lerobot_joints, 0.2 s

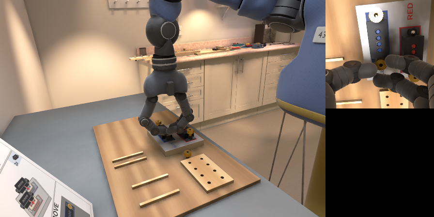R joints 118 35 -118 130 -68 10 7, 579 -137 55, 0 0 -100, -100 9 0, 2, tips 0 -15 159, 15 17 161, -15 0 155. Torso joints 607. Camera 749 333 319, -30 -89 -36, -94 34 -6
{"j1.pos": 117.7, "j2.pos": 34.6, "j3.pos": -117.7, "j4.pos": 130.0, "j5.pos": -67.6, "j6.pos": 10.1, "j7.pos": 7.0, "grip.pos": 1, "thumb_x.pos": 0.0, "thumb_y.pos": -15.3, "thumb_z.pos": 159.0, "index_x.pos": 15.2, "index_y.pos": 17.1, "index_z.pos": 161.2, "middle_x.pos": -15.2, "middle_y.pos": 0.5, "middle_z.pos": 155.3, "t1.pos": 606.9}

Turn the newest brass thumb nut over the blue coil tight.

{"j1.pos": 117.1, "j2.pos": 34.9, "j3.pos": -117.1, "j4.pos": 130.0, "j5.pos": -68.2, "j6.pos": 9.3, "j7.pos": 30.9, "grip.pos": 0, "thumb_x.pos": 0.0, "thumb_y.pos": -5.2, "thumb_z.pos": 152.7, "index_x.pos": 15.2, "index_y.pos": 3.5, "index_z.pos": 154.7, "middle_x.pos": -15.2, "middle_y.pos": 0.3, "middle_z.pos": 155.3, "t1.pos": 607.1}
